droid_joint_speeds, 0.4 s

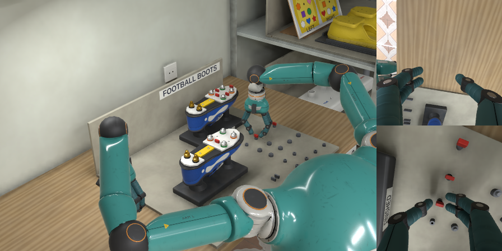R joints 133 58 -101 72 -69 82 2, 628 -200 41, 0 -1 -100, -80 -60 1, 24, tips 0 -21 145, 12 20 147, -12 19 146. L joints 141 122 -83 114 -68 112 49, 349 458 177, 0 -1 -100, 91 41 0, 62, tips 0 40 145, 12 -39 146, -12 -39 147. Torso joints 332. Base. Camera -741 850 1076, 76 -42 -50, -51 -86 -5

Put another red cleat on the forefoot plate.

[-0.01, 0.00, 0.00, 0.00, 0.00, -0.01, 0.00, 0.82, 0.000, 0.005, 0.001, 0.000, 0.004, -0.001, 0.000, -0.006, 0.000, 0.00, 0.00, 0.00, 0.00, 0.00, 0.00, 0.00, 0.50, 0.000, 0.000, 0.000, 0.000, 0.000, 0.000, 0.000, 0.000, 0.000, 0.000, 0.000, 0.000, 0.000]
